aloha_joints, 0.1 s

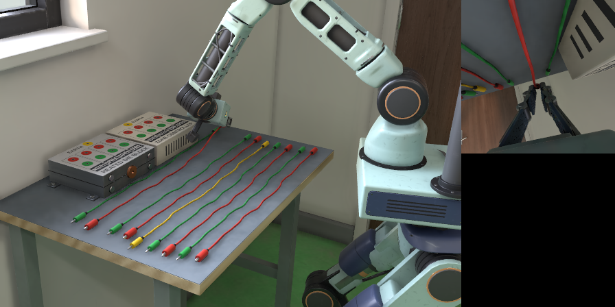R joints 4 46 -2 106 -73 64 -27, 475 -287 54, -11 -86 -50, 98 -17 7, 12. Torso joints 288. Base. Camera 200 1249 640, 15 -90 -40, -98 -18 3
[0.077, 0.806, -0.027, 1.847, -1.268, 1.112, -0.473, 0.09, 0.288, 0.000, 0.000, 0.000]

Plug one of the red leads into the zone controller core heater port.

[0.139, 0.709, 0.020, 1.807, -1.136, 1.088, -0.563, 0.00, 0.288, 0.000, 0.000, 0.000]
